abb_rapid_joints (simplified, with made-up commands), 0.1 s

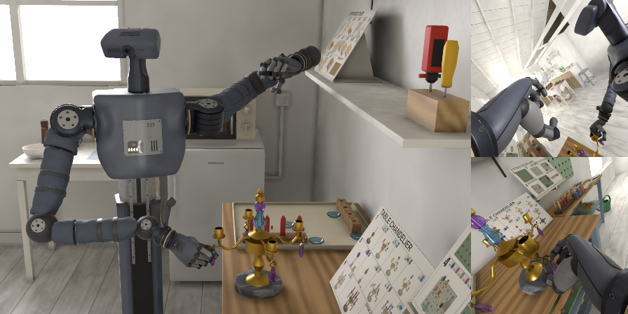R joints 27 20 -77 106 -8 -31 116, 375 175 128, -11 89 -45, 99 12 -1, 1, tips 18 34 107, 19 56 108, 6 44 68, -10 41 60, -22 40 55. L joints 72 135 -48 109 6 83 113, 219 382 607, 32 -55 -77, -37 67 -64, 33, tips 15 -14 110, 15 -80 110, 7 -44 74, -9 -40 66, -21 -39 60. Torso joints 746. Base. Camera 1789 -201 829, -92 28 -26, 29 96 1
T_ROB_R: MoveAbsJ [26.6,19.8,-77.0,106.1,-8.3,-31.2,115.7], v10, fine, tool0;
T_ROB_R: g_MoveTo 1.2;
T_ROB_R: Set_thumb [17.5,33.8,106.7];
T_ROB_R: Set_index [18.6,55.7,107.7];
T_ROB_R: Set_middle [6.2,44.3,67.5];
T_ROB_R: Set_ring [-10.4,41.1,60.4];
T_ROB_R: Set_little [-21.5,40.5,54.7];
T_ROB_L: MoveAbsJ [71.7,135.3,-48.4,109.5,6.0,83.0,113.4], v10, fine, tool0;
T_ROB_L: g_MoveTo 33.2;
T_ROB_L: Set_thumb [15.5,-13.7,109.7];
T_ROB_L: Set_index [15.3,-80.1,110.4];
T_ROB_L: Set_middle [6.6,-43.6,74.2];
T_ROB_L: Set_ring [-9.5,-39.8,65.7];
T_ROB_L: Set_little [-21.0,-38.9,59.6];
Set_torso [746.4];
Set_base [0.0,0.0,0.0];

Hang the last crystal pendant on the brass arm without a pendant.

T_ROB_R: MoveAbsJ [25.1,19.5,-75.8,104.3,-10.0,-26.6,117.3], v80, fine, tool0;
T_ROB_R: g_MoveTo 0.3;
T_ROB_R: Set_thumb [17.6,35.9,105.5];
T_ROB_R: Set_index [18.7,52.9,106.2];
T_ROB_R: Set_middle [6.1,44.4,67.2];
T_ROB_R: Set_ring [-10.5,41.1,60.5];
T_ROB_R: Set_little [-21.0,40.5,54.5];
T_ROB_L: g_MoveTo 32.9;
T_ROB_L: Set_index [15.8,-80.2,110.2];
T_ROB_L: Set_middle [6.6,-43.7,74.3];
T_ROB_L: Set_ring [-9.5,-39.9,65.1];
T_ROB_L: Set_little [-20.8,-38.9,59.7];
